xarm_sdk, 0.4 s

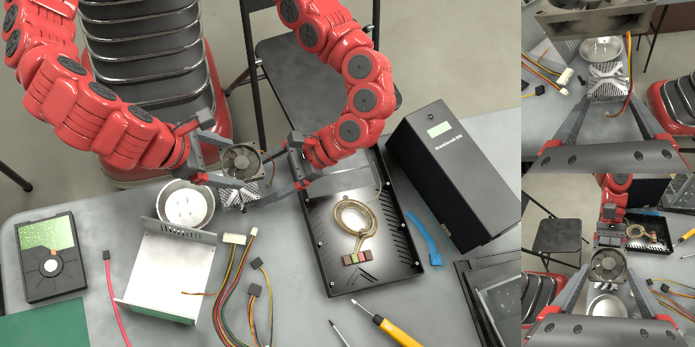R 604 71 145, 0 68 -73, 100 0 0, 69. L 606 128 17, 0 -74 -67, -100 0 0, 68. Camera 962 -63 991, -36 19 -91, 27 96 10
right.set_servo_cartesian([603.8, 71.3, 145.4, 179.9, -42.9, 89.9])
right.set_gripper_position(735)
left.set_servo_cartesian([605.8, 128.0, 17.3, -179.6, -48.0, -90.4])
left.set_gripper_position(721)

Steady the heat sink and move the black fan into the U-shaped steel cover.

right.set_servo_cartesian([634.4, 28.9, 224.1, 180.1, -42.2, 83.4])
right.set_gripper_position(652)
left.set_servo_cartesian([605.7, 127.8, 17.0, -179.7, -47.9, -90.3])
left.set_gripper_position(635)
